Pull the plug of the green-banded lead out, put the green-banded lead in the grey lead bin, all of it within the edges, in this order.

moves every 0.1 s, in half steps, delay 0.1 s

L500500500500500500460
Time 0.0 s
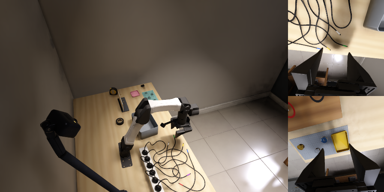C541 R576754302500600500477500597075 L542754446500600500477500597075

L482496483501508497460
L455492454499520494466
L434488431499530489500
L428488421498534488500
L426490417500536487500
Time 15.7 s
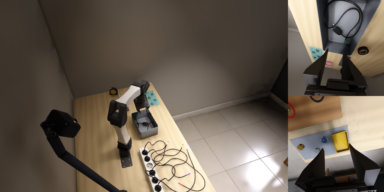C541 R576754302500600500477500597075 L491744489497595530404506472045

L494480494
L499496498498500501500
hold
L500500500
hold
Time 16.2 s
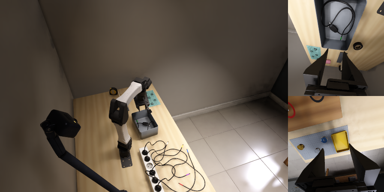C541 R576754302500600500477500597075 L490739487492596528404500471045

hold
hold
hold
hold
hold
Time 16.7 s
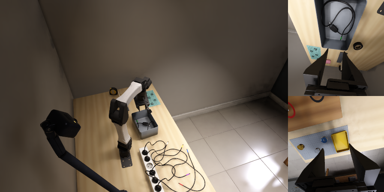C541 R576754302500600500477500597075 L490739488492596528404500471045

done
